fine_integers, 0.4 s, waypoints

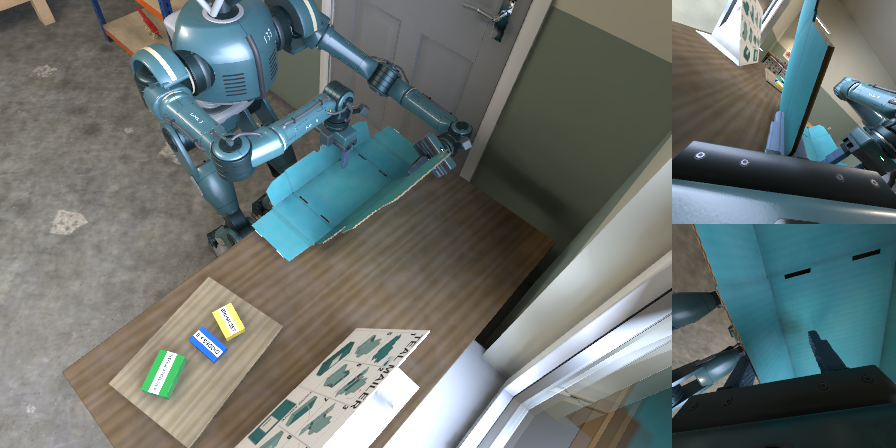R 382 59 41, 1 1 -100, 100 -1 1, 66. L 596 122 97, 0 -100 -1, -88 0 48, 3. Base. Camera 966 -598 986, -37 43 -82, 71 70 5
38217,5891,4132,22326,22096,173,6602,59627,12213,9697,14140,-8377,8262,264,0,0,0

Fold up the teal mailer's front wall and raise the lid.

41861,5989,6786,22236,22035,323,3962,59647,12239,9666,14136,-8376,8310,0,-1,-4,0
